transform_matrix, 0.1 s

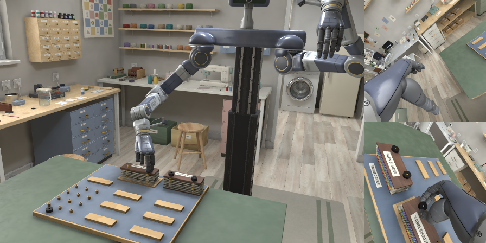R 520 -276 914, 0 0 -100, 80 60 0, 17, tips 14 30 124, 24 62 126, 6 62 126, -10 40 60, -21 39 54. L 442 323 1412, 0 0 -100, -100 0 0, 96, tips 15 12 123, 21 -106 124, 4 -106 125, -13 -107 122, -28 -104 102. Base. Camera 1597 274 1482, -90 -34 -29, -36 93 3
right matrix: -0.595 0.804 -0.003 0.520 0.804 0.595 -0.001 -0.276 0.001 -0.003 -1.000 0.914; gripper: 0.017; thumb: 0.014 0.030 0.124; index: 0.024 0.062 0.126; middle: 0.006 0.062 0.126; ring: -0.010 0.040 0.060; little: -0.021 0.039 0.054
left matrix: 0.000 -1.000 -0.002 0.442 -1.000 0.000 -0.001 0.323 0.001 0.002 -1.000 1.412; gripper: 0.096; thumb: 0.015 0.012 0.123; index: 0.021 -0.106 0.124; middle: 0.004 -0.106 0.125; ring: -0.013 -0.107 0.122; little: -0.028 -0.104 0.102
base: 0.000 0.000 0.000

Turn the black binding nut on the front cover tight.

right matrix: -0.240 0.971 -0.003 0.520 0.971 0.240 0.001 -0.275 0.002 -0.003 -1.000 0.913; gripper: 0.002; thumb: 0.016 0.041 0.121; index: 0.023 0.055 0.123; middle: 0.006 0.057 0.124; ring: -0.010 0.040 0.059; little: -0.021 0.040 0.052
left matrix: 0.000 -1.000 -0.002 0.443 -1.000 0.000 -0.001 0.323 0.001 0.002 -1.000 1.412
